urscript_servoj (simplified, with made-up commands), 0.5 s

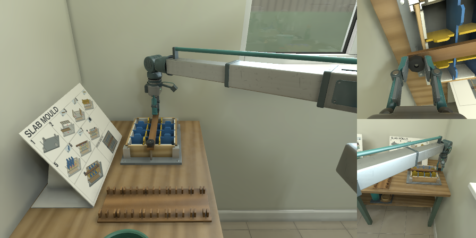R joints -49 86 261 260 0 -86 148, 689 743 98, 0 1 -100, -99 15 0, 30. Torso joints 706. Base. Camera -334 623 567, 89 1 -45, 1 -100 1
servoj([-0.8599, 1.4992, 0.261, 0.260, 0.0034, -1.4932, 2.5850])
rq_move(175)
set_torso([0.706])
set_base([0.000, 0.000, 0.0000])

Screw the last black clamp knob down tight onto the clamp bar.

servoj([-0.8584, 1.4992, 0.261, 0.261, 0.0098, -1.4963, 2.8926])
rq_move(197)
set_base([0.000, 0.000, -0.0001])
